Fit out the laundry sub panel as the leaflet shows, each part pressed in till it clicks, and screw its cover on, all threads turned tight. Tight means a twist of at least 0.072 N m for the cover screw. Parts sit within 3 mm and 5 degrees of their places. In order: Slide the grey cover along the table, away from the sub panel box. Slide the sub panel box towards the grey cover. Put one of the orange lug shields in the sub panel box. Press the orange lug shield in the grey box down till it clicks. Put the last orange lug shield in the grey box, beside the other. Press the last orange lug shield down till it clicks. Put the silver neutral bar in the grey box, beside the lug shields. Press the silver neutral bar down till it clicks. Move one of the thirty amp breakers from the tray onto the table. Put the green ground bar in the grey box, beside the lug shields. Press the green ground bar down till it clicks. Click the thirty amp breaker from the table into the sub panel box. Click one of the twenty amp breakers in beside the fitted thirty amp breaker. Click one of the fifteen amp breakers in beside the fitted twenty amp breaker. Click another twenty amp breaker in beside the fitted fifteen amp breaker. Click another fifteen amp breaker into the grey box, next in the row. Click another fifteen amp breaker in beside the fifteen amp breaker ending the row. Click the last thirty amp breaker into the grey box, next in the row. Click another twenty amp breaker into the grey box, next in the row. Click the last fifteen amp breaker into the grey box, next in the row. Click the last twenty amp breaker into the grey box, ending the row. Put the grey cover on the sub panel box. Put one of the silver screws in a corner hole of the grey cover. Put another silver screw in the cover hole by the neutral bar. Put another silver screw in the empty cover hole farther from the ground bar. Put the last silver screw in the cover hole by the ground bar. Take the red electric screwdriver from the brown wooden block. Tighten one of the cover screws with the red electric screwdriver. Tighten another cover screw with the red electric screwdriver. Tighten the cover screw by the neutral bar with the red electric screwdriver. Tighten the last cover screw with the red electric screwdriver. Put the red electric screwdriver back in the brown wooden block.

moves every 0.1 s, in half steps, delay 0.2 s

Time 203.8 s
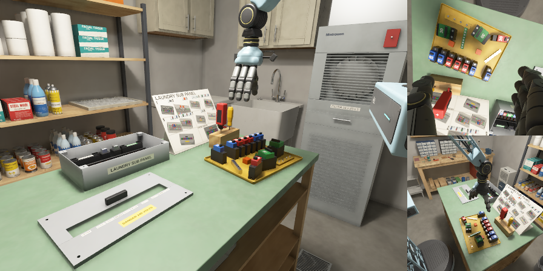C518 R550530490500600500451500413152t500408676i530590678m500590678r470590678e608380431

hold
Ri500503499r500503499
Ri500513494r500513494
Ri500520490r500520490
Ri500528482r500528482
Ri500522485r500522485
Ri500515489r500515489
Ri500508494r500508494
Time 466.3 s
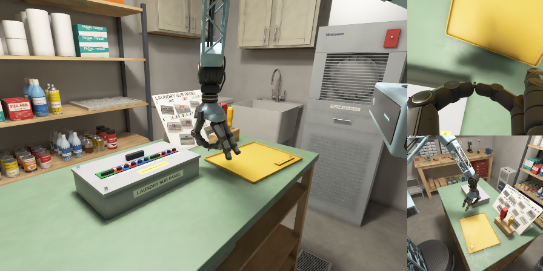C518 R506578457501600500586499448001t500485658i530605672m500510660r470600673e523418388

R466500487
R482504494
R495504497500500503500
hold
hold
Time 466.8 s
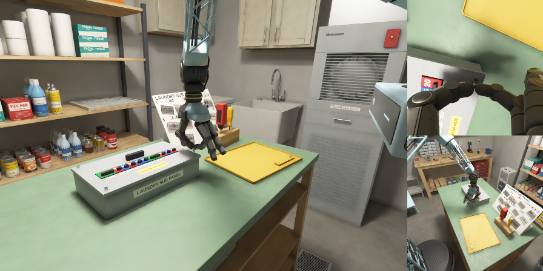C518 R497578454501600500587499451001t500485658i530605672m500510660r470600673e521420383

R503502500
R503506500
R504508502
R503508500
R502508499
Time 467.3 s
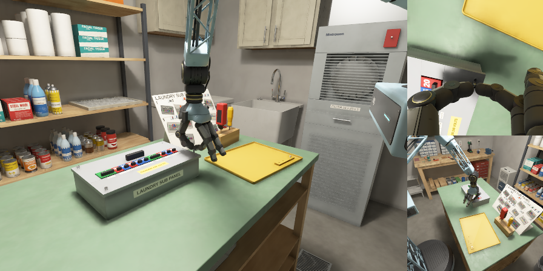C518 R498579454500600500587500450001t500485658i530605672m500510660r470600673e521420384

R502508499
R500508500
R500506500
R500504500
R501502502
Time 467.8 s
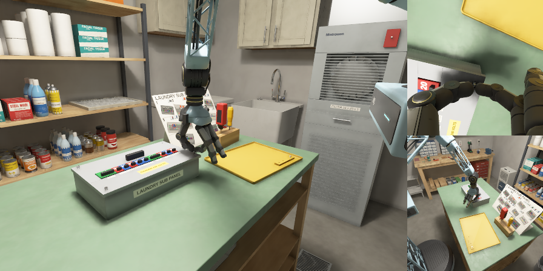C518 R498581454500600500587500450001t500485658i530605672m500510660r470600673e520422385

hold
hold
R500502500
R500502497
R500504497
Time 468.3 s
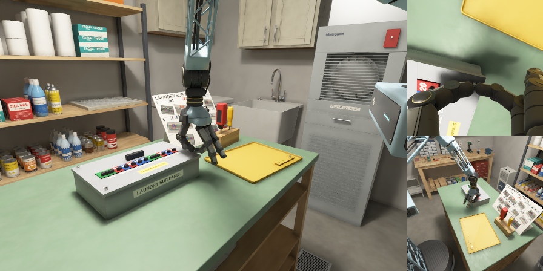C518 R498581454500600500587500450001t500485658i530605672m500510660r470600673e520422385

R499506498
hold
hold
R503504500
hold
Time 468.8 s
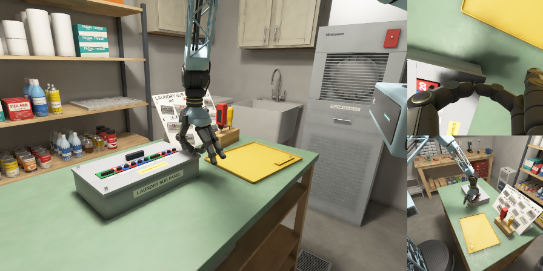C518 R498581454500600500587500451002t500485657i530605672m500510660r470600673e520422385

hold
R500500500
R500496500
R501490502
R501486502
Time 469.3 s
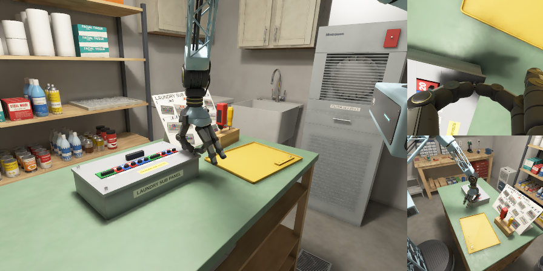C518 R498581454500600500587500450002t500485657i530605672m500510660r470600673e520422385

R502482499
R502484499
R500488500
hold
hold
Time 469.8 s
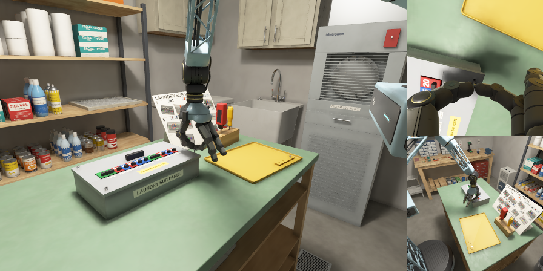C518 R498578454500600500587500450002t500485657i530605672m500510660r470600673e522419384

hold
R499498498
R497498497
hold
hold
hold
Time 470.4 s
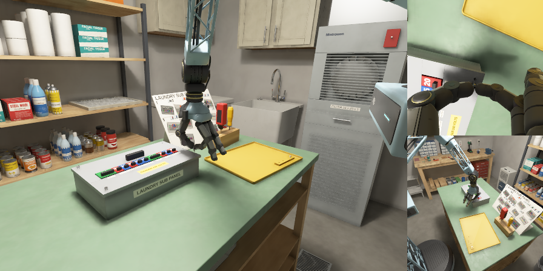C518 R498577454500600500587500450002t500485657i530605672m500510660r470600673e522419383

R501506502
R501512502
R501514502
R501510502
R502508499
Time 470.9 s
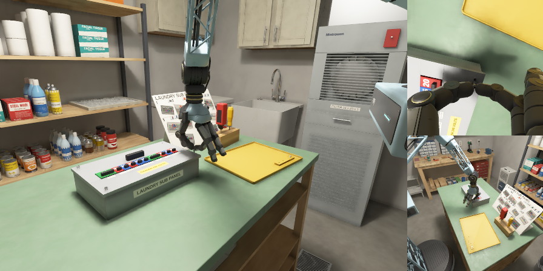C518 R498579454500600500587500450002t500485657i530605672m500510660r470600673e521420384

R502508499
R502508499
R500506500
R500504500
R501502502
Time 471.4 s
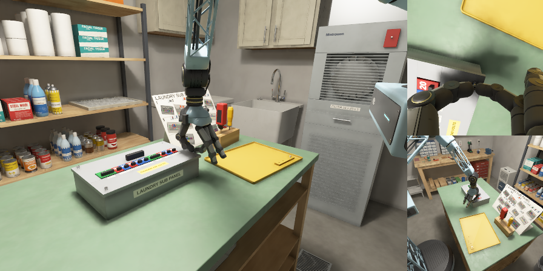C518 R498581454500600500587500451002t500485657i530605672m500510660r470600673e520422385

hold
R503500503
R503502500
hold
R502504499
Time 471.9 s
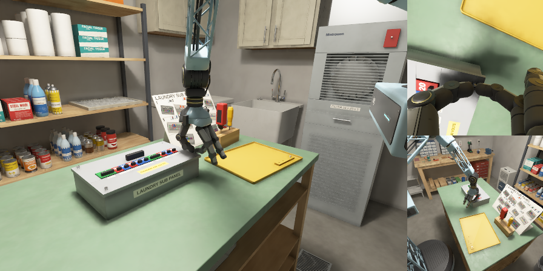C518 R498582454500600500587500450001t500485657i530605672m500510660r470600673e520422385

hold
R500502500
hold
hold
Rt500502499i500503498m500498499
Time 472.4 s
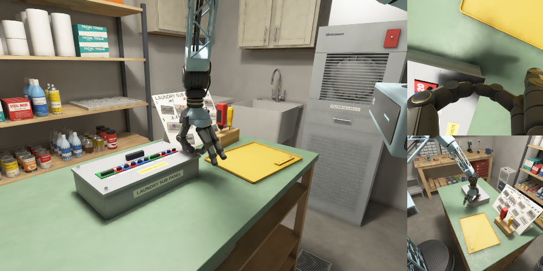C518 R498582454500600500587500450001t500485658i530605672m500510660r470600673e520422386

Rt500500499i500501500m500499500
Rt500499500m500501500
hold
Rt500498500m500502500
Rt500497500i500502499m500504500r500503498
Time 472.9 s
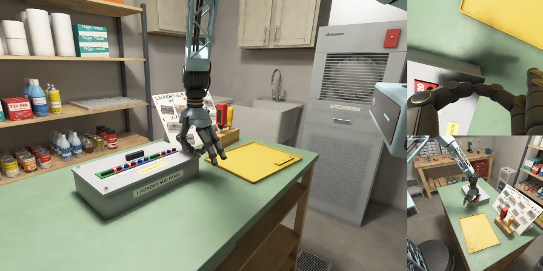C518 R498582454500600500587500450002t500484658i530605672m500510660r470600673e520422386

Rt500496500i500511493m500506500r500513492
Rt500497500i500512492r500516490
Ri500508494r500514491
Ri500506495r500511493
R500496500i500509493m500502500r500508494
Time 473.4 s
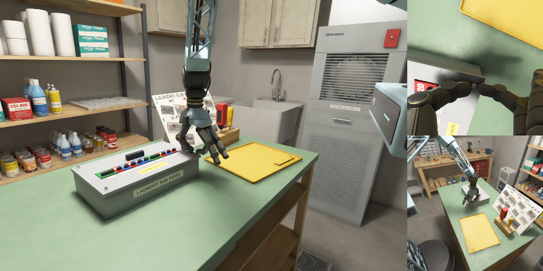C518 R498582454500600500587500450012t500481658i530615665m500516660r470614665e520422386

R500490500i500508493r500507494
R507484502
R521484506i500503497r500503497
R542490517500504500500r500503497
R565498527500506500500r500503497e514486527
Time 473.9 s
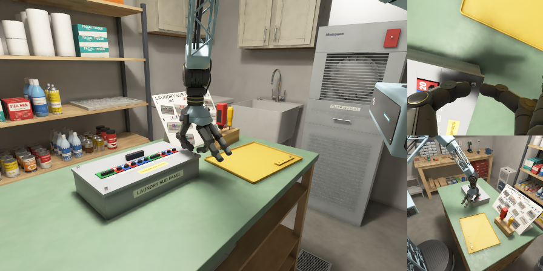C518 R500580454500600500587500450014t500480658i530623658m500518660r470619662e522420385

R589506536500508500500r500503497e519486546
R608512544500510500500r500503497
R620516549500510500500
R626516550499510498500
R624516548499512498500
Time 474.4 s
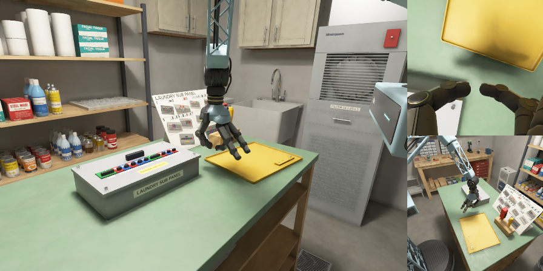C518 R526582465500600500583500444014t500480658i530624657m500518660r470616665e528416399

R623516547500512500500r500506495
R623516550500512500500
R624516551500510500500
R624516548499510498500r500505496
R624516548500512497500r500505496
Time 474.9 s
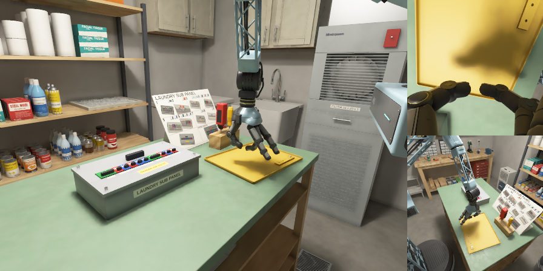C518 R554586476499600500577500437014t500480658i530624657m500518660r470618663e541414423

R622516548502512499500r500505496e557514580
R622518548500512500500r500504496
R622518548500510500500r500503497
R620516547500510500500
R607516542500510500500
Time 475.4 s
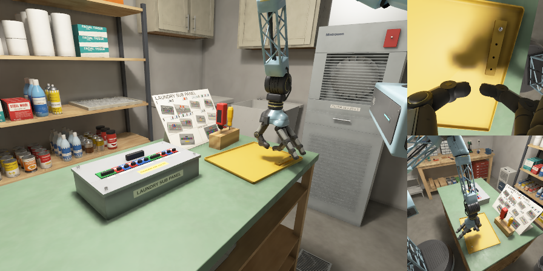C518 R585590488500600500571500429014t500480658i530624657m500518660r470623658e556418444

R587514535500508500500
R560514526502506499500
R537512514
R517508505
hold
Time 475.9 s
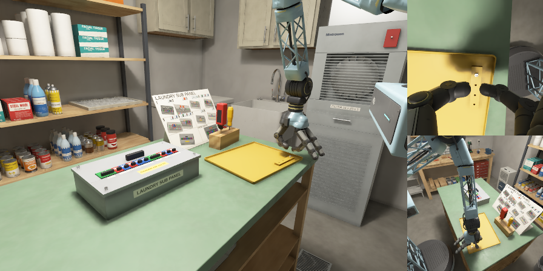C518 R605594496500600500566500425014t500480658i530624657m500518660r470624657e568422456

R500500500
hold
hold
R500510500
R500520500
R500530500
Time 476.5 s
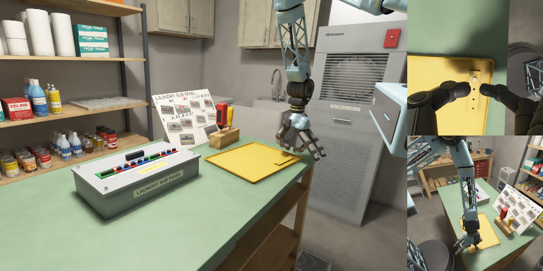C518 R605595496500600500566500425014t500480658i530624657m500518660r470624657e569423457

R500532503
R500526500
R500514500
hold
hold
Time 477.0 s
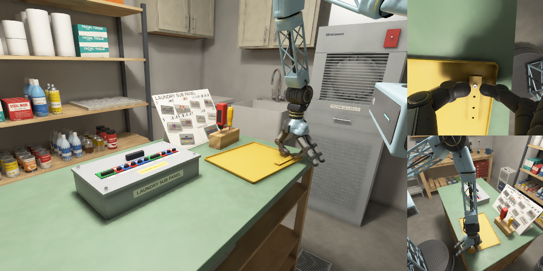C518 R605601496500600500566500425014t500480658i530624657m500518660r470624657e570428461

hold
Rt500503500m500497500
Rt500505500m500495500
hold
Rt500504500m500495500
Rt500503500m500495500
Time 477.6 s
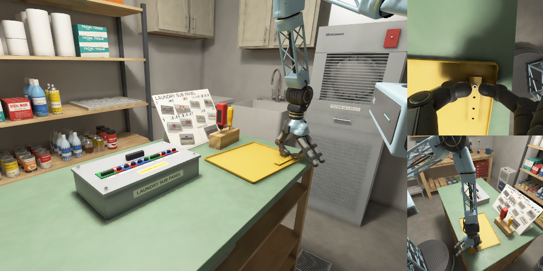C518 R605601496500600500566500425007t500484658i530624657m500514660r470624657e570428461

Rt500503500m500495500
Rt500504500m500495500
Rt500500499m500499499
Rt500501498i500496504m500496497r500496504
Rt500502498i500493506m500495496r500493506
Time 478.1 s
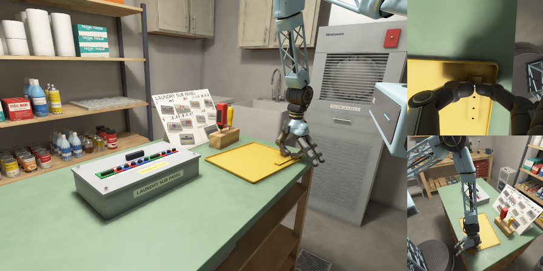C518 R605601496500600500566500425001t500486658i530624657m500511661r470624657e570427461

R500498500t500503498i500493506m500495497r500493506
R500496500i500492506r500492506
R500492500i500492506r500492506
R500488500i500492506r500492506
R500482500i500492505r500492505
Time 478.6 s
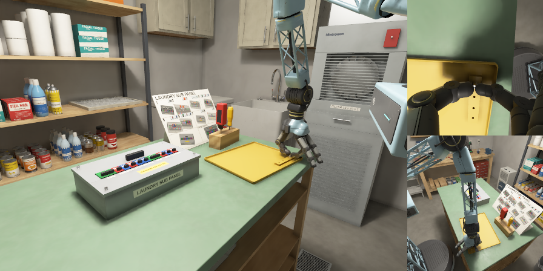C518 R605601496500600500566500425001t500485658i530615665m500510660r470615665e570427461

R500480500i500492505r500493504
R500482500
Ri500494504r500494503
Ri500495503m500495498r500494503
hold
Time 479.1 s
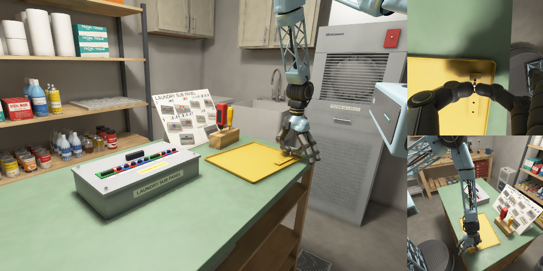C518 R605597496500600500566500425001t500485658i530605672m500510660r470605671e570424458

hold
R485494497500498500500
R466488497500494500500
R439484495500490500500
R415484494500486500500
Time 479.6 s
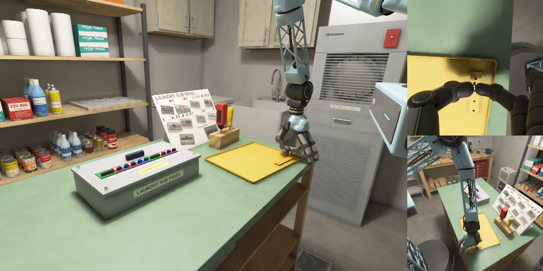C518 R602596496500600500568500426001t500485658i530601674m500510660r470600673e568423457

R390484491500482500500
R375482488500478500500e418498430
R366482488500478500500e415502424
R366482488500478500500
R367484489500478500500
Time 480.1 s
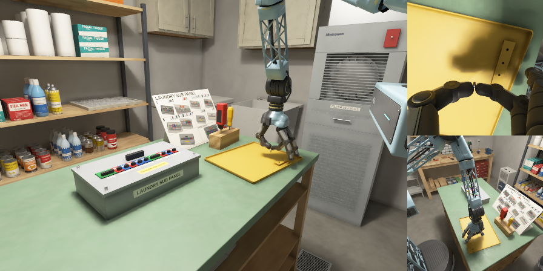C518 R572591494500600500580500439001t500485658i530601674m500510660r470600673e550422442

R367482489500476500500
R366482488500476500500
R366482490500476500500
R369484491500478500500
R367484489498478501500
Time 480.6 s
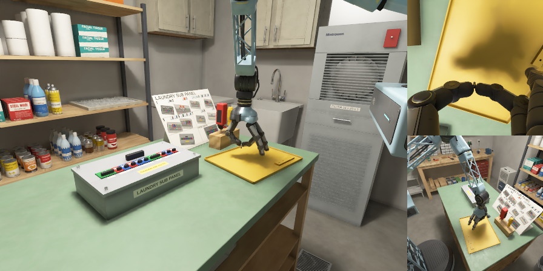C518 R541587491501600500589499455001t500485658i530601674m500510660r470600673e534424424

R366482488500478503500
R367482489501476502500
R367482489501476502500
R366484488500478500500
R365482489498478501500
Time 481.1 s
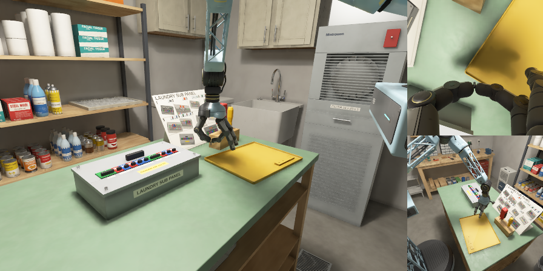C518 R508582489501600500597499474001t500485658i530601674m500510660r470600673e524429411

R367484489500478503500e470538470
R370482489501478502500
R377484489501478502500
R393488492501482502500
R418496494500486503500
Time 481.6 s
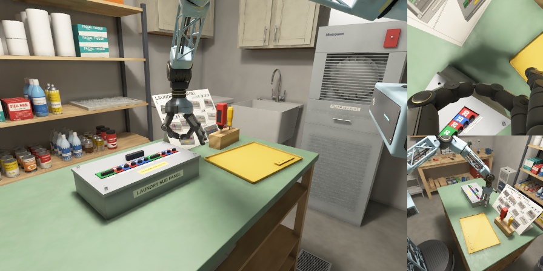C518 R475578486501600500600499493001t500485658i530601674m500510660r470600673e516439403

R448500496500490503500
R470502498
R487502500
hold
hold
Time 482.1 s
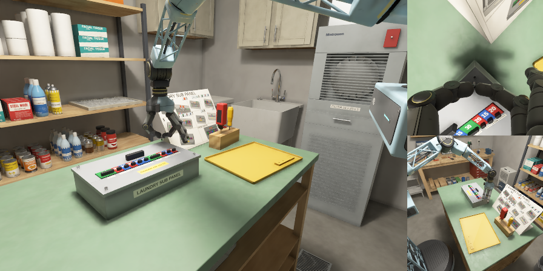C518 R462578485500600500600500501001t500485658i530601674m500510660r470600673e514445403

hold
R504504505
R506508508
R506510508
R504510505
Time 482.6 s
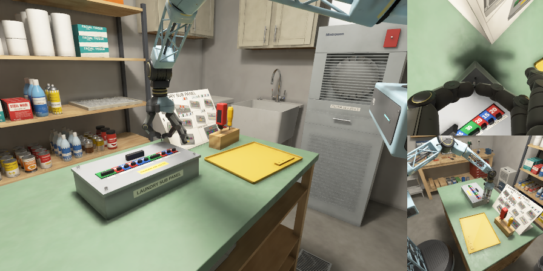C518 R462579485500600500600500501001t500485658i530601674m500510660r470600673e514446404

R501510502
R500508500
R499506498
R499504498
R500504500
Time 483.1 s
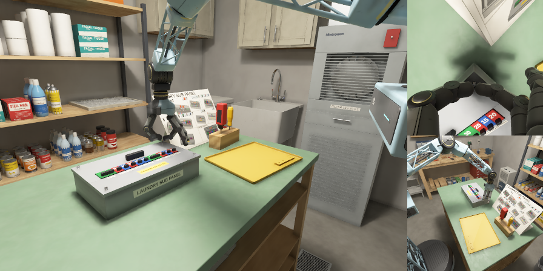C518 R462581486500600500600500500001t500485658i530601674m500510660r470600673e514447405

hold
R501502502
hold
R500504500
R502506499
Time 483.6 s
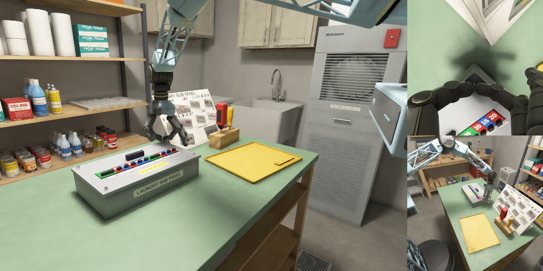C518 R462581486500600500600500500001t500485658i530601674m500510660r470600673e514447405

hold
R502508499
hold
R502508499
hold
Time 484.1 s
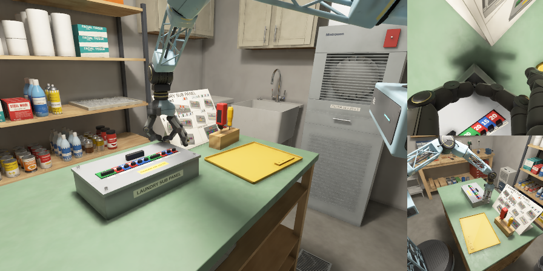C518 R462581486500600500600500501002t500485657i530601674m500510660r470600673e514447405

hold
R502502499
R502498499
R502494499
R502488499
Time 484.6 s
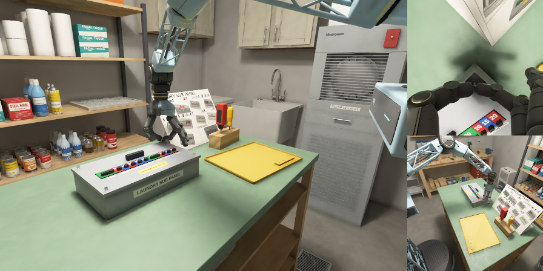C518 R462581486500600500600500500001t500485658i530601674m500510660r470600673e514447405

R502482499
R500480500
hold
R501496502
hold
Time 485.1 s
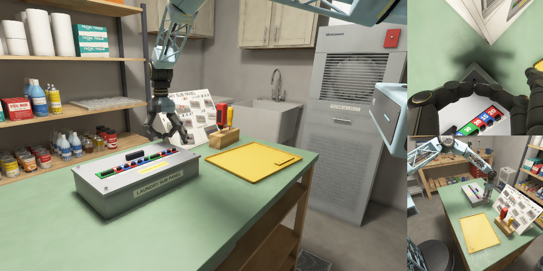C518 R462578486500600500600500501000t500486658i530601674m500509659r470600673e515445404

hold
hold
R500500497
R501500494
hold
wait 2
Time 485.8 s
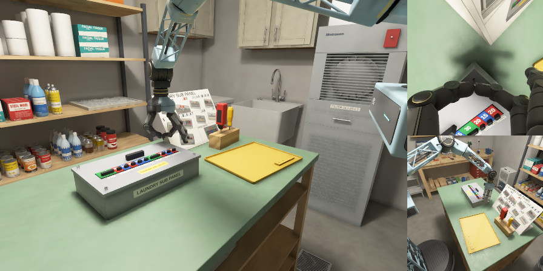C518 R463578485500600500600500501000t500486658i530601674m500509659r470600673e515445404

R495506504
R491510505
R491514505
R494512502
R498508501
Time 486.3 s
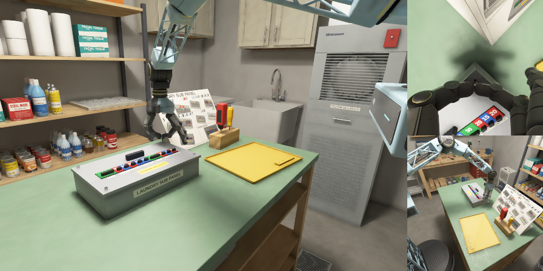C518 R461580486500600500600500500000t500486658i530601674m500509659r470600673e514447405

R500506500
R500506500
hold
R502502499
hold
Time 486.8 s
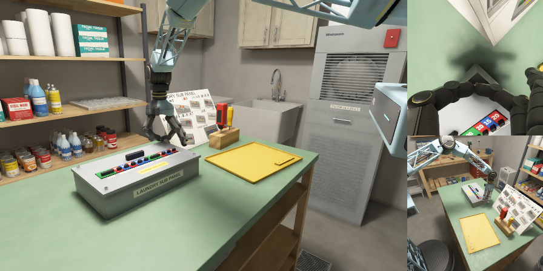C518 R461581486500600500600500500000t500486658i530601674m500509659r470600673e514448405

R503500500
R503500500
R506502501
R507502499
R506502501
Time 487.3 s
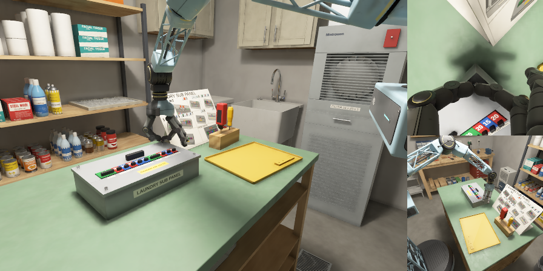C518 R462582486500600500600500501000t500485658i530601674m500509659r470600673e514448405

R504504499
hold
hold
R503504500
R503500500
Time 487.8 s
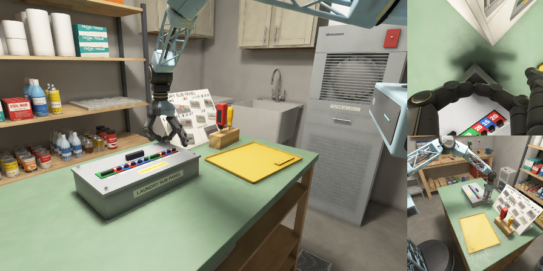C518 R462582486500600500600500501000t500485658i530601674m500508659r470600673e514447405

R503496500
R503492500
R503486500
R500482500
R500480500
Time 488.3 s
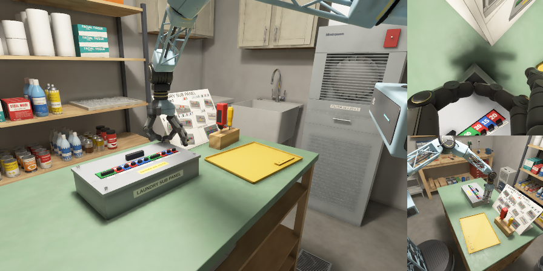C518 R462580486500600500600500500000t500485658i530601674m500508659r470600673e514446405

hold
hold
R500500500
hold
hold
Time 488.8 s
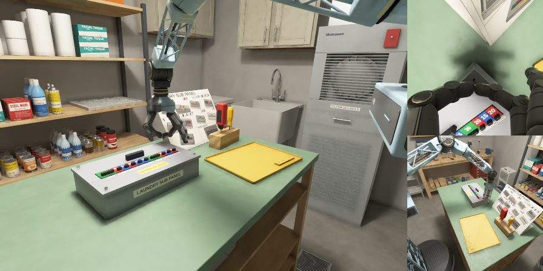C518 R462578486500600500600500500000t500485658i530601674m500508659r470600673e515445405

R500500500501500504500
R500500497500500510500
R500500497500500518500
R500500497499500521500
R500500497500500518500
hold
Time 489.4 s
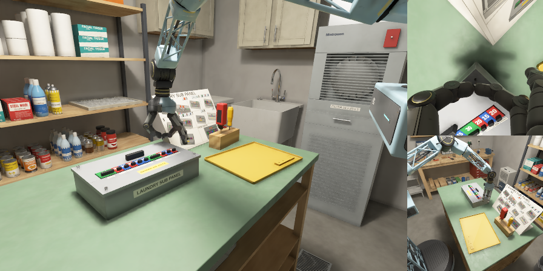C518 R462578486490599500599510501000t500485658i530601674m500508659r470600673e518439407

R499500498499500506500
hold
hold
hold
hold
